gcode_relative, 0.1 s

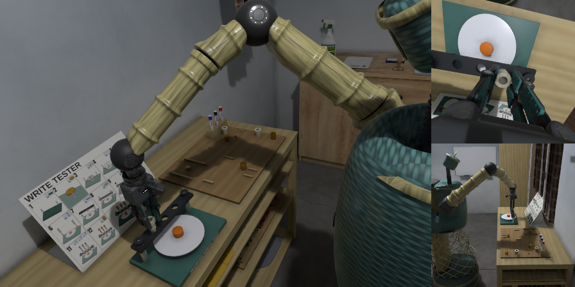R 696 192 153, 0 0 -100, 9 100 0, 27. Base. Camera 105 595 794, 51 -68 -53, -84 -52 -13

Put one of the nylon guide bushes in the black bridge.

G91 G1 X-0.4 Y0.2 Z-2.7 A0.0 B0.0 C0.0 S0.0
